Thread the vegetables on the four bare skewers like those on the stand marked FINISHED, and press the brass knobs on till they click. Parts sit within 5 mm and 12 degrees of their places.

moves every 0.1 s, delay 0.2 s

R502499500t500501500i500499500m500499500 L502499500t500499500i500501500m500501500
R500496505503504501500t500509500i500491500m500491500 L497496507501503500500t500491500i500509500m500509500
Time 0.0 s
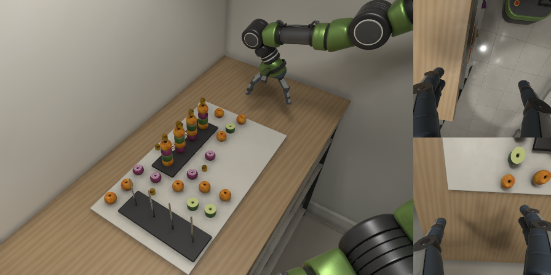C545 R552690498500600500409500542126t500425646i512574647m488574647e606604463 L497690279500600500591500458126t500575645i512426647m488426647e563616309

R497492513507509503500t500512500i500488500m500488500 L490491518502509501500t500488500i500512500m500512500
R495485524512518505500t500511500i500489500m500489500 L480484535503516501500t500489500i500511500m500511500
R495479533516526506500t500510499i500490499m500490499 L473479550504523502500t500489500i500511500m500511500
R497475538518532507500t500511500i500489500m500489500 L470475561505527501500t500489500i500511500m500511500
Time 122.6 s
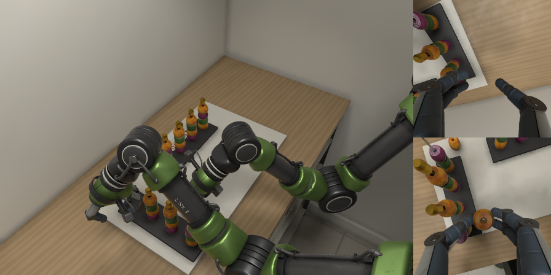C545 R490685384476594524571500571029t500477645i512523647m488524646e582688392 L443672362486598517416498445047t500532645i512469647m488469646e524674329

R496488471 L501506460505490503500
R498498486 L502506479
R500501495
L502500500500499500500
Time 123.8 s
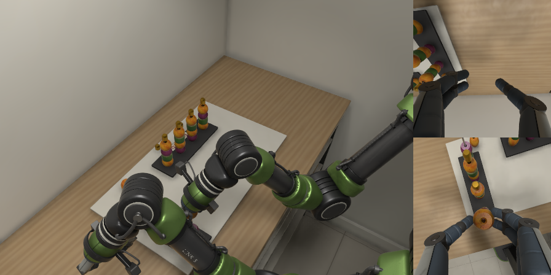C545 R487675367476594524571500571029t500477645i512523647m488524646e574682383 L443674339476594524429500429047t500532645i512469647m488469646e528681317

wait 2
R501503501
R501509501
R502523501
R502534501
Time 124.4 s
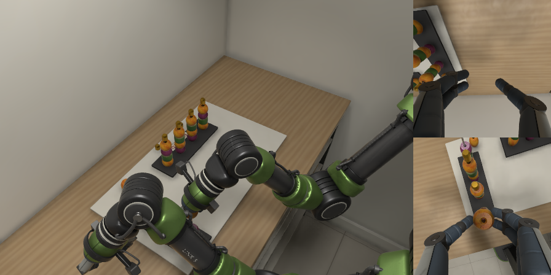C545 R487676368476594524571500571029t500477645i512523647m488524646e574682383 L443674339476594524429500429047t500532645i512469647m488469646e528681317

R502538501
R502534500t500506499i500494499m500495499
R502523500t500502500i500498500m500498500
R501512500t500499500i500501500m500501500
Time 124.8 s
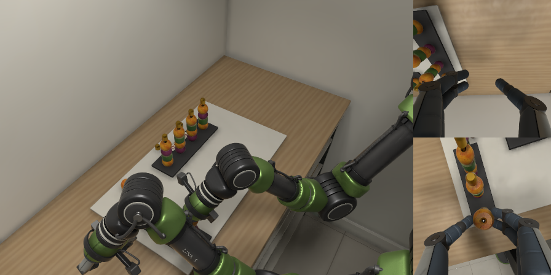C545 R487687368476594524571500571029t500477645i512523647m488524646e579685385 L443674339476594524429500429047t500532645i512469647m488469646e528681317

R501502500t500498500i500502500m500502500
R501493501t500497500i500504500m500504500
R501478501t500496500i500504500m500505500
R501464505t500494500i500506500m500505500 L501498502
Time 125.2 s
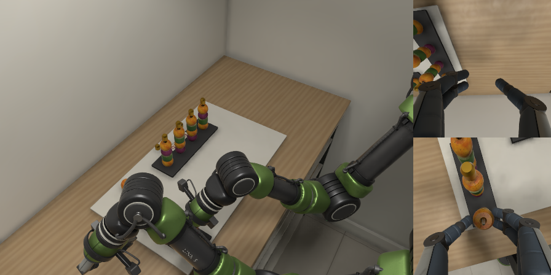C545 R487692368476594524571500571032t500475646i512525647m488525647e582687386 L443674339476594524429500429047t500532645i512469647m488469646e528681317

R499457522499502500500t500495500 L500498513
R497459541497504498500t500496500 L498499528
R494469558496505497500 L497499546
R493479568495506497500 L496500559
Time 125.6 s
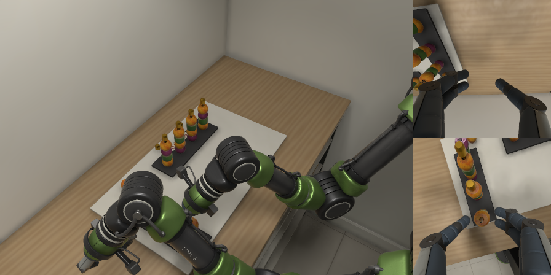C545 R487682370476594524571500570043t500470646i512530647m488530647e577684385 L443674340476594524429500429047t500532645i512469647m488469646e528681317

R493488571495506497500 L495499565
R494492572495506497500t500505500i500495499m500496500 L495499567
R494495571495506497500i500494499m500495500 L495498566
R493496571495506497500t500505500m500495500 L495498566
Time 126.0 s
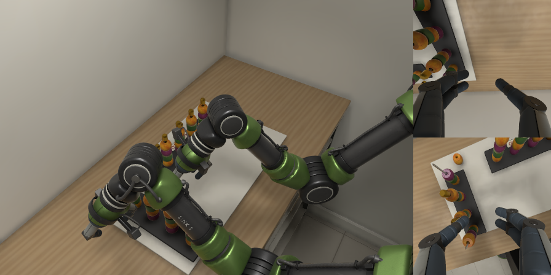C545 R483673394482596520576501565046t500468646i512531647m488530647e570680395 L440674361476594524429500429047t500532645i512469647m488469646e526677326

R493497571495506497500t500505500i500495500m500495500 L495500566
R493496572496506497500t500505500i500496500m500495500 L495504565
R493497572496506497500t500501500i500499500m500499500 L495513563
R493496572496506497500t500504499i500498500m500497500 L495523559
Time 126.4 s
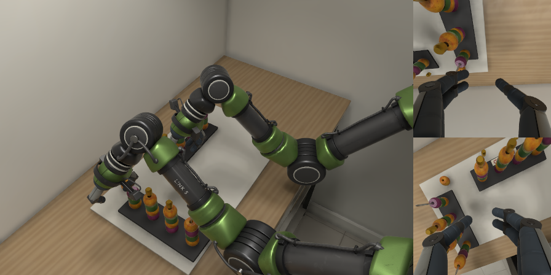C545 R480672418487598515581502559033t500475646i512525646m488525647e566676407 L438674383476594524429500429047t500532645i512469647m488468646e523668338

R493497571495506497500t500501500i500498500m500499500 L496534553
R493496571495506497500t500503499m500498499 L496542547
R493498570495506497500t500506498i500496499m500496499 L497548542
R493500570496506497500t500499500i500499500m500499500 L497550536
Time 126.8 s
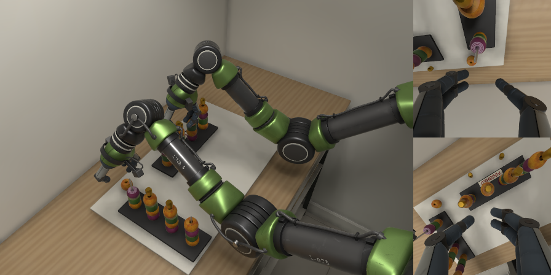C545 R477672443492599510585502553027t500478645i512523646m488522647e562669421 L435683404476594523429500429047t500532645i512469647m488468646e522660348

R493511567496505497500t500498501m500501501 L499546524
R494522562496505497500 L500538511
R495538553497505498500 L501524502
R496549544497504499500
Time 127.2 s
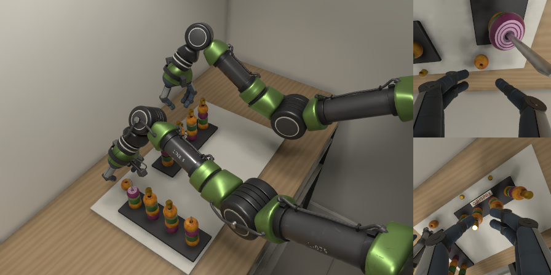C545 R474673467497600504588501547026t500478645i512521646m488521647e558659434 L434700416476594523429500429047t500532645i512469647m488468646e522653354

R497558536498503499500 L501502498
R498560530499503499500
R499554519
R499544508
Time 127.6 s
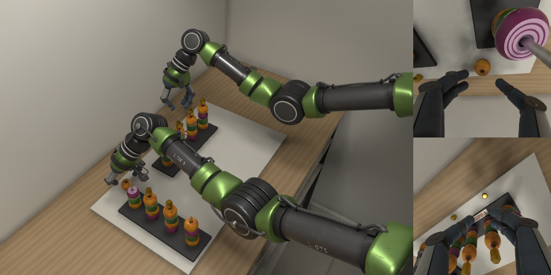C545 R472690483500600500590500543027t500477646i512521646m488522647e558653443 L434704416476594524429500429047t500532645i512469647m488468646e522653354

R500527500
hold
hold
R501499498
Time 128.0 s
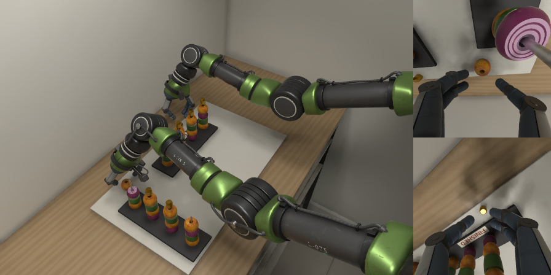C545 R471705487500600500591500542027t500477646i512521646m488522647e559651445 L434704416476594524429500429047t500532645i512469647m488468646e522653354

L501499498
hold
hold
R501498497
R500498497 L500499497
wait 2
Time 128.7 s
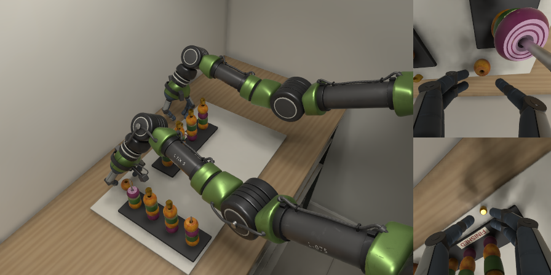C545 R471705487500600501591500542027t500477646i512521646m488522647e559652444 L434704416476594524429500429047t500532645i512469647m488468646e522653354

hold
hold
L501505498
L502512498
L502521498
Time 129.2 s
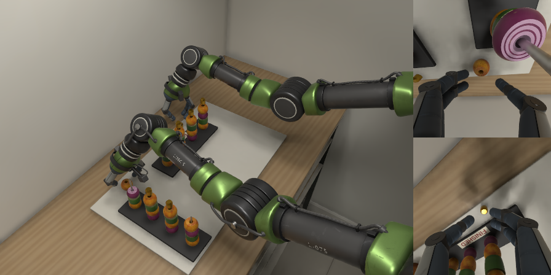C545 R471705487500600501591500542027t500477646i512521646m488522647e559651444 L433704416476594524429500429047t500532645i512469647m488468646e522653354

L501525498t500496500i500504500m500504500
L501521498t500495500i500505500m500505500
L501513498
Lt500495500i500505500m500505500
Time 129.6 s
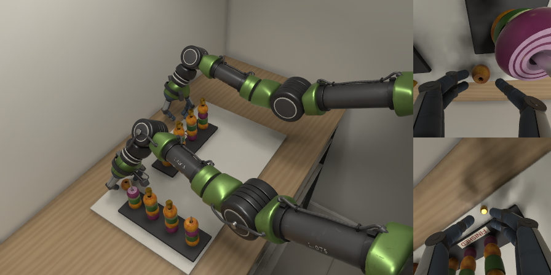C545 R471705487500600501591500542027t500477646i512521646m488522647e559651444 L434710416476594524429500429046t500532645i512469647m488469646e522653354

Lt500495500i500505500m500505500
Li500505500m500505500
Lt500496500i500505500m500505500
Lt500499500i500501500m500501500
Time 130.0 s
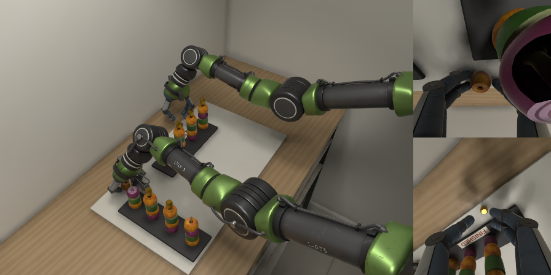C545 R471705487500600501591500542027t500477646i512521646m488522647e559651444 L433714416476594524429500429033t500526645i512475647m488475646e521653354

Lt500496499i500502499m500502499
L501494498t500492497i500504498m500504498
L501486498t500491497i500506498m500506498
L503472495
L505459491i500507498m500507498
L509449485
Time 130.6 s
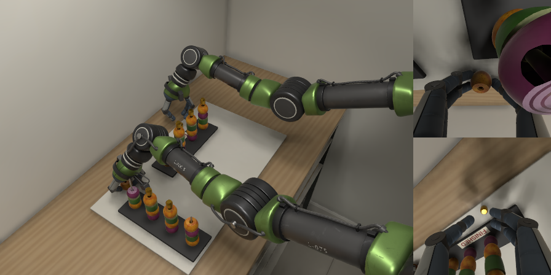C545 R471705487500600500591500542027t500477646i512521646m488522647e559651444 L433713416476594524429500429029t500523645i512477646m488477646e522653354

L511443479
L513441474
L514441472
L516444469
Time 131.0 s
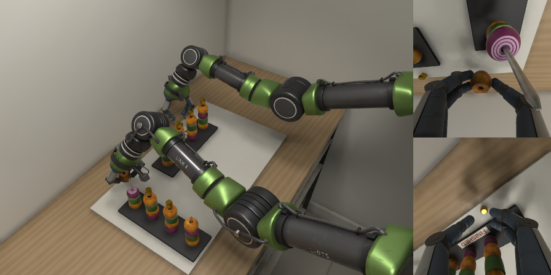C545 R471705487500600500591500542027t500477646i512521646m488522647e559651444 L435699413476594524429500429029t500523645i512477646m488477646e524658351

L517449467
L515469471
L511489479
L506502488
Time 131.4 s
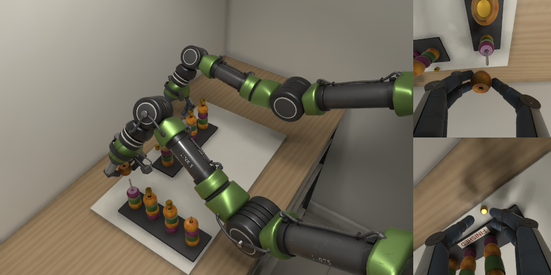C545 R471705487500600500591500542027t500477646i512521646m488522647e559651444 L441678402476594524429500429029t500523645i512477646m488477646e525663348

R501499498
hold
hold
hold
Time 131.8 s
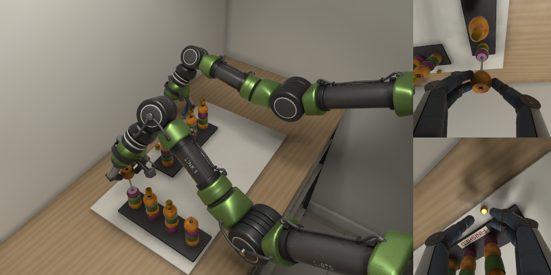C545 R471705487500600501591500542027t500477646i512521646m488522647e559651444 L444675397476594524429500429029t500523645i512477646m488477646e526666346

hold
R502505499499500500500 L501503499
R502513499 L501509499
R502521499 L501523499
R502525499t500504500i500497500m500495500 L501535499
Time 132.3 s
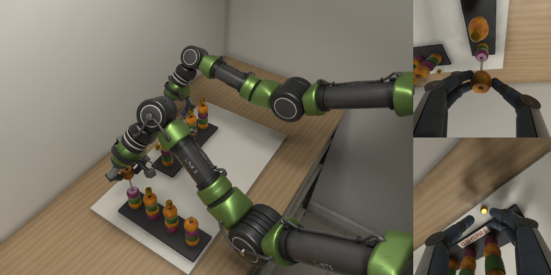C545 R471705487500600500591500542027t500477646i512521646m488522647e559651444 L444676397476594524429500429029t500523645i512477646m488477646e526666346

R501520499t500505500i500496500 L501539499
R501513498t500505500i500496500m500494500 L501533499t500494499i500505499m500505499
Rt500505500i500496500m500494500 L501522499t500498500i500502500m500502500
Rt500505500i500496500m500494500 L501512498t500501500i500499500m500499500
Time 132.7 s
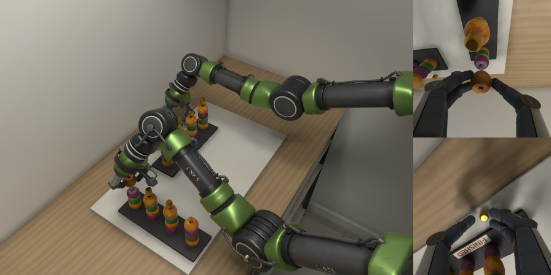C545 R471712487500600499591500542024t500479646i512520646m488520647e558651445 L444684397476594524429500429029t500523645i512477646m488477646e528669344

Rt500505500i500496501m500494500 L501502498t500502500i500498500m500498500
Rt500505500i500496501m500494500 L501494498t500503500i500496500m500496500
Rt500501500i500495500m500499500 L501480498t500504500i500496500m500496500
R501498499t500503499i500498499m500497499 L501468494t500506500i500495500m500495500
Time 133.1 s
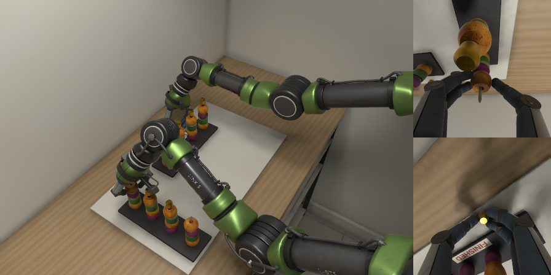C545 R471715487500600500591500542011t500486646i512515647m488513647e558650445 L444692397476594524429500429032t500525645i512476646m488475646e530671342

R502493499t500506497i500496497m500495497 L502460481500501501500i500496500
R501485497t500508497 L503459466i500497500
R499472490t500507497i500496498m500495498 L504464452
R496460481i500495499 L504471444t500504500i500496500m500496500
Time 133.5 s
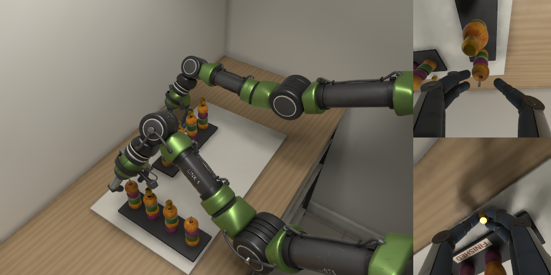C545 R471714487500600499591500542009t500486646i512514647m488511647e558650445 L444683395476594524429500429042t500530645i512471646m488471646e528670343

R492451471 L505480439t500512500i500488500m500488500
R489448462i500494498m500495498 L504485437t500517500i500483500m500483500
R486447456 L505490437
R485450451 L505492437
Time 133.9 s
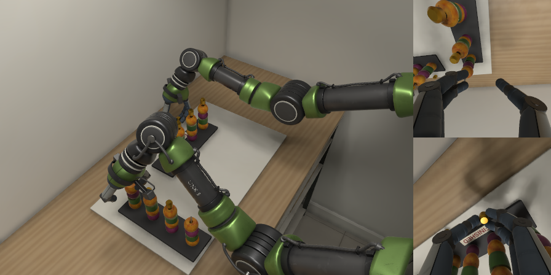C545 R470703482500600500591500542008t500488645i512515647m488511647e558653442 L446672378475594525429499430052t500535645i512466647m488466646e527673336

R484455448 L506493436
R483460445 L506494436
R482466442 L505493436
R481472439 L505494439
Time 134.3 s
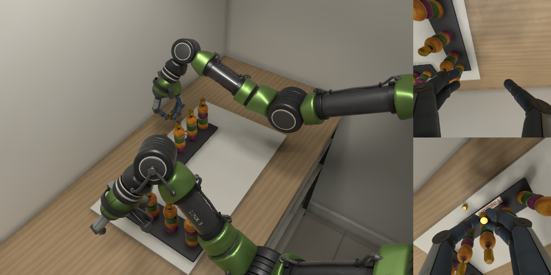C545 R465686466500600500591500542008t500488645i512514647m488511647e555654435 L448669357475594525429500430078t500548645i512453647m488453646e528678326

R480479437 L504497450
R479485435 L504501463
R479490434 L503502479
R479493434
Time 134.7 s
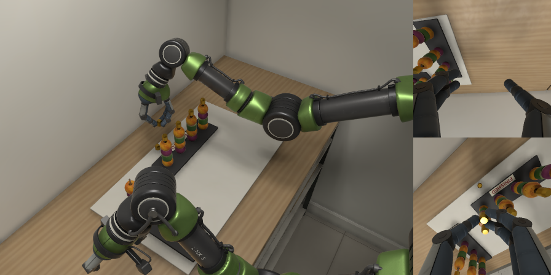C545 R458676446500600500591500542008t500488645i512514647m488511647e550653426 L449667336475594525429500430079t500549645i512452646m488453646e528681316

R479495434
R479496435
R480496434
R481498437
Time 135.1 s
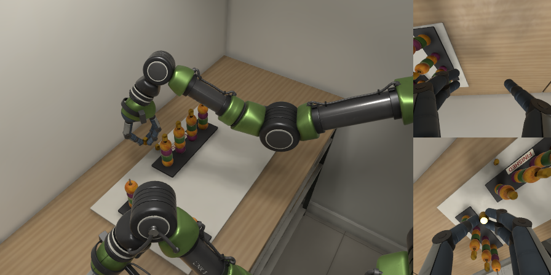C545 R451673423500600500591500542008t500488645i512514647m488511647e545651414 L450668330476594524429500430079t500549645i512452646m488453646e529683313

R485505451
R491511468
R497512485 L501499501
hold
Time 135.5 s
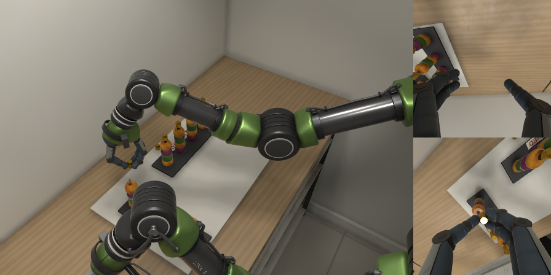C545 R444673401500600500591500542008t500488645i512514647m488511647e542646403 L450668330476594524429500430079t500549645i512452646m488453646e529682313

hold
hold
hold
hold
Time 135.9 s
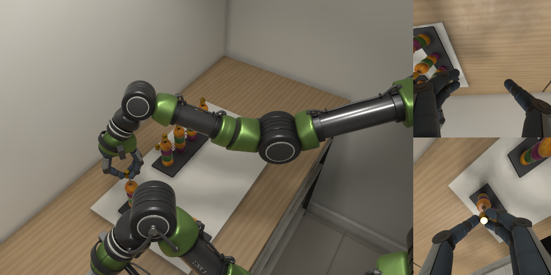C545 R443676397500600500591500542008t500488645i512514647m488511647e542647401 L450668331476594524429499430079t500549645i512452646m488453646e529682313

hold
R502499502 L502499501
R502500503 L502499502
hold
L502499502
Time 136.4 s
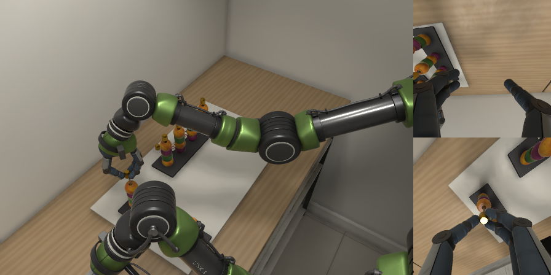C545 R443676397500600500591500542008t500488645i512514647m488511647e542647401 L450668330476594524429500430079t500549645i512452646m488453646e529682313

R502499501
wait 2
R503502500
R503507500
R503511500
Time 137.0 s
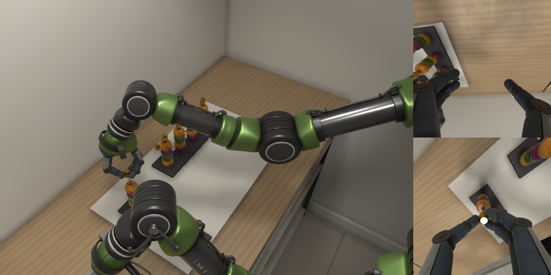C545 R443676398500600500591500542008t500488645i512514647m488511647e542647402 L450668331476594524429500430079t500549645i512452646m488453646e529682314

R502512501t500504499i500495498m500497499
R502510501t500501500i500498500m500499500
R502507501t500499500i500501500m500501500
Rt500498500i500502500m500502500
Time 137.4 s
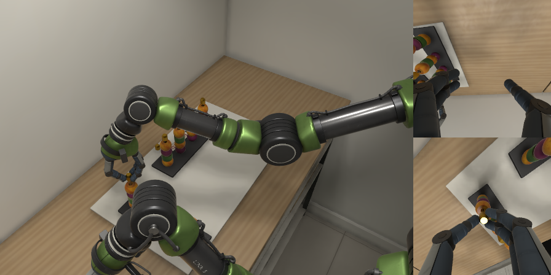C545 R443680398500600500591500542008t500487645i512514647m488511647e543648401 L450668331476594524429500430079t500549645i512452646m488453646e529682314

R502502500t500497500i500504500m500504500
R502502500t500496500i500505500m500505500
R502505500t500488500i500512500m500514500
R503514501t500481500i500518500m500520500
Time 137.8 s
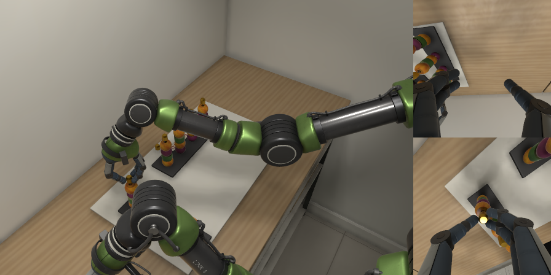C545 R443682398500600500591500542014t500484646i512517647m488514647e543649401 L450668331476594524429500430079t500549645i512452646m488453646e529682313

R503524502i500514500
R503537502
R503543502
R503541501
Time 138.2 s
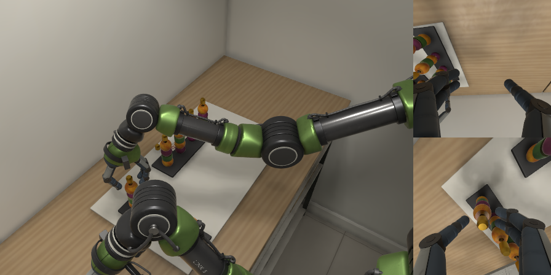C545 R444686398500600500591500542045t500468646i512531647m488530647e544651402 L450668331476594524429500430079t500549645i512452646m488453646e529682314

R502533501
R502524500
R502519500
R502515500
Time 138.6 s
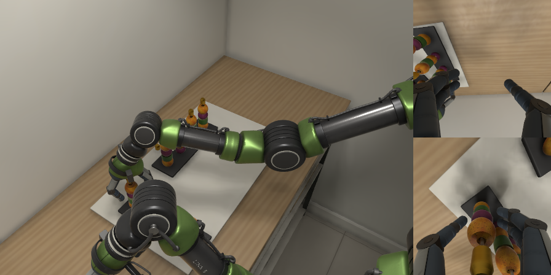C545 R444700398500600500591500542052t500465646i512534647m488534647e546654402 L450668331476594524429500430079t500549645i512452646m488453646e529682314

R503513501
R504515501
R504518501
hold
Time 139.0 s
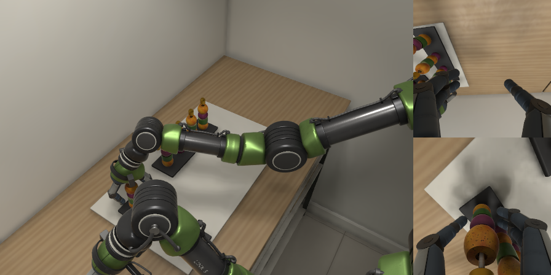C545 R444704398499600500591501542052t500465646i512534647m488534647e547655402 L450668331475594524429499430079t500549645i512452646m488453646e529682314

hold
hold
R505504501
R505490501
R504471501
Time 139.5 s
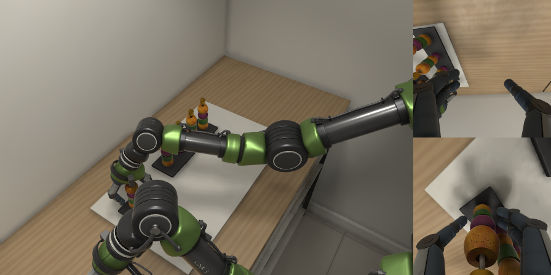C545 R443705398498600500591502542052t500465646i512534647m488534647e546655402 L450668331475594524429499430079t500549645i512452646m488453646e529682314

R503451501
R503436500
R504432500
R503432503
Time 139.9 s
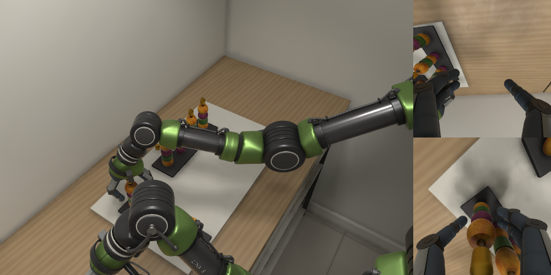C545 R444698398500600500591500542052t500465646i512534647m488534647e546655402 L449669331476594524429500430079t500549645i512452646m488453646e529683314

R502435510
R504447527500502500500
R508461543500503500500t500505500i500495500m500495500
R511478557500505500500t500512500i500487500m500488500
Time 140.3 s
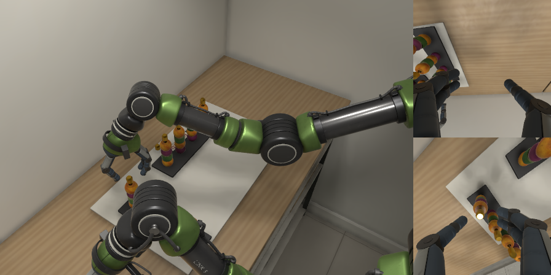C545 R445675399500600500591500542052t500465646i512534647m488534647e542648402 L450668331475594524429500430079t500549645i512452646m488453646e529682314

R512489564500505500500t500506500i500495500m500495500
R512497567500506500500t500505499i500496499m500496499
R512502566500506500500t500504500i500496500m500496500
R512509565500505500500t500503499i500497499m500497499
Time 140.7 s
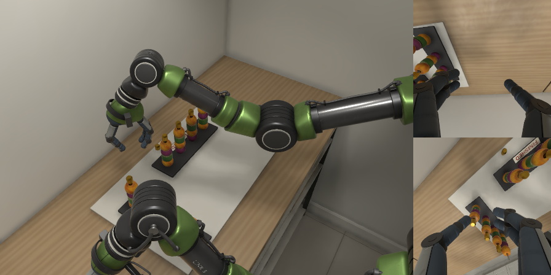C545 R447665416499600500593501537036t500473646i512526647m488527647e542645411 L450668331476594524429500430079t500549645i512452646m488453646e529682314

R512517562500505500500t500505499i500495499m500496499
R511528557500505500500t500501500i500499500m500499500
R510539551500504500500t500503500i500498500m500498500
R508549543501504500500t500500501m500498501
